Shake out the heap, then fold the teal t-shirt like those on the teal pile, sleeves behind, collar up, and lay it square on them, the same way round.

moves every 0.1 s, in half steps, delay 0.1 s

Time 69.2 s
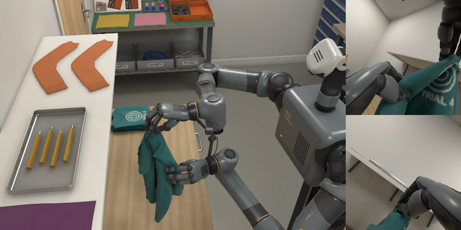C540 R479692458429569490431428494000t514538623i524548624m506552625r487548621e535702553 L492726443402520507516549586001t517465624i524448625m506448625r487452621e588755389

R503502534499490508500 L498482498474510500500e499478466
R503502534499490508500 L498480498476512502500e499476464
R503502534499490510500 L498480498476512500500e499476464
R501500534499490510500 L496478498476510500500e497474468
R503500534499490508500 L496474500476510502500
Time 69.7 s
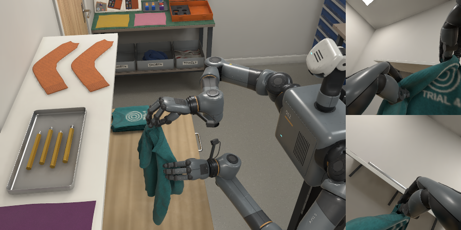C540 R480692467424563482438422489000t514538623i524547624m506552625r487548621e544702567 L492721442403522512524568570001t517465624i524448625m506448625r487452621e587749379

R503502534499490508500 L496474504474512502500
R503502534499490510500 L495472507474512500500
R501502534499490510500 L495472507476510500500
R501502534501490508500 L493470507476510502500
R501502534501492506500 L493470509474510500500
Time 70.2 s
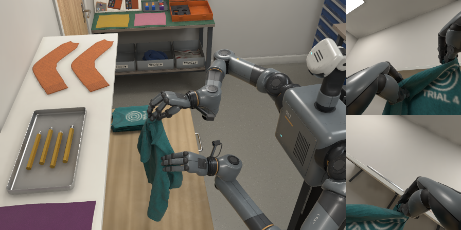C540 R480692476421556474447417484000t514538623i524547624m506552625r487548621e555700579 L490714444405525516530582549001t518465624i524448625m506448625r487452621e586741372

R501502534499494506500 L493468511474512500500e490460477
R501500534499494506500 L493468513476512500500e488458479
R501500534500494504500 L491466515476510502500e486460483
R501502534500494504500 L491466515474510502500
R501502534 L490466517474510500500
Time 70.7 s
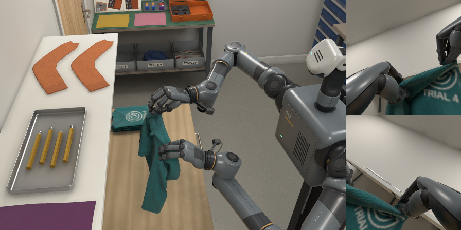C540 R481692485420551468452414481000t514538623i524547624m506552625r487548621e567695587 L488705448406528520533591525001t518465624i524448625m506448625r487452621e582731367

R499500536 L490464519476512500500
R499500536 L490464521476512500500
R501500534 L490464521476510502500
R499500528 L492470519480508502500
R498500522 L495478513486506501500
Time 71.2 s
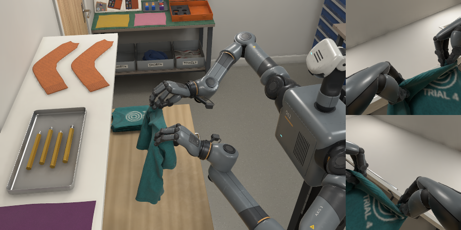C540 R481693493420550466454413481000t515538623i524548624m506552625r487548621e578685591 L485696454408533522533594499000t518465624i524448625m506448625r487452621e578721365

L496488504
L498494498498500500500
hold
hold
L500500496
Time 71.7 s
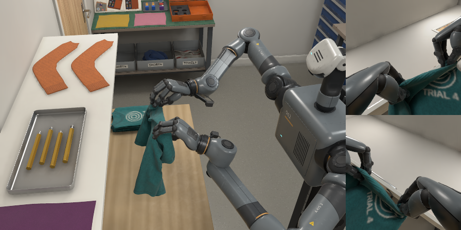C540 R481693495420550466454413481000t515538623i524548624m506552625r487548621e580682591 L484693457409534522533594492000t518465624i524448625m506448625r487452621e577718366

hold
hold
hold
hold
hold
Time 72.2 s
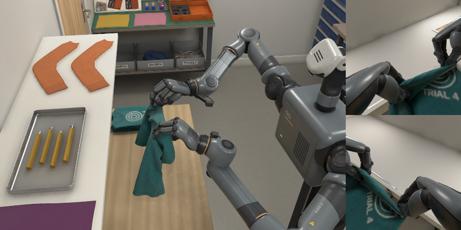C540 R481693495420550466454413481000t515538623i524548624m506552625r487548621e580682591 L484693457409534522533594492000t518465624i524448625m506448625r487452621e577718365

hold
hold
hold
hold
hold
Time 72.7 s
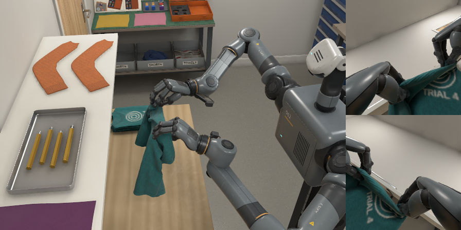C540 R481693495420550466454413481000t515538623i524548624m506552625r487548621e580682591 L484693457409534522533594492000t518465624i524448625m506448625r487452621e577718365

hold
hold
hold
hold
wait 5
R498500500 L498498500e498490498
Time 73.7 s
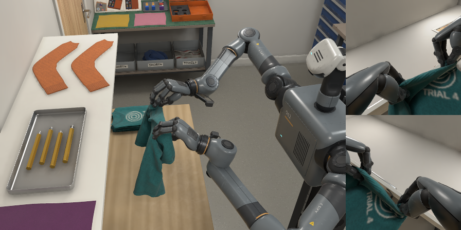C540 R481693495420550466454413481000t515538623i524548624m506552625r487548621e580682591 L484693457409534522533594492000t518465624i524448625m506448625r487452621e577718365

R498500496 L498498504e494492503
R498500496 L498498504
hold
hold
R500498502 L502500498
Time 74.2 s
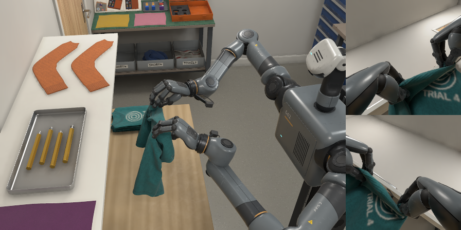C540 R481693494420550467454413481000t515538623i524548624m506552625r487548621e579684591 L484693458409534522533594492000t518465624i524448625m506448625r487452621e576717366

hold
hold
hold
hold
hold
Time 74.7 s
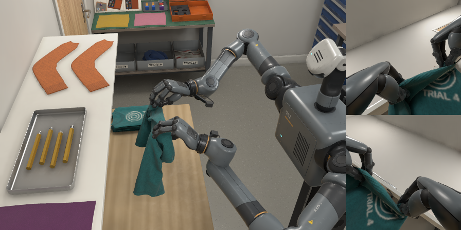C540 R481693495420550467454413481000t515538623i524548624m506552625r487548621e579683591 L484693458408534522533594492000t518465624i524448625m506448625r487452621e576717366

hold
hold
hold
hold
hold
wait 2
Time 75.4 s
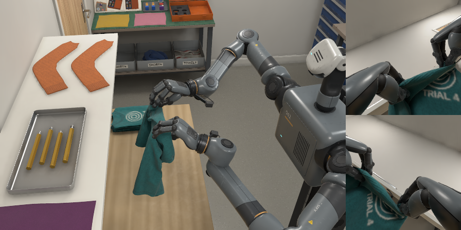C540 R481693495420550467454413481000t515538623i524548624m506552625r487548621e579683591 L484693458408534522533594492000t518465624i524448625m506448625r487452621e576717366

hold
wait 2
Re498510500
R500500498e494528505
Re492542505
Re495552507
